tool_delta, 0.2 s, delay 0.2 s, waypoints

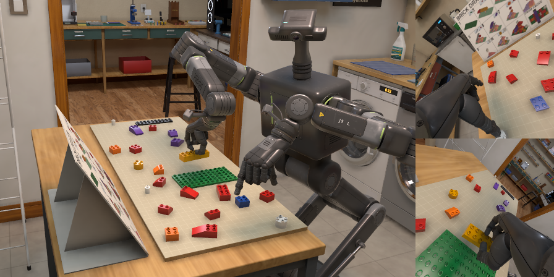R -18 565 1353, -1 100 0, -55 0 83, 8, tips 17 31 107, 18 62 108, 6 45 63, -10 43 56, -22 42 51. L 146 515 1033, 0 100 0, 85 0 53, 72, tips 15 12 123, 15 -106 124, 6 -44 74, -10 -40 66, -21 -39 60. Base. Camera 642, 1 35 94, 100 -4 0

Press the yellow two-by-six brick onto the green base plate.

R497437525500500512492t500508496i501491496m500500501r500499501l501499500 L500500500500501500499t500500500i500500500m500500501r500500500l500500501 B500501500
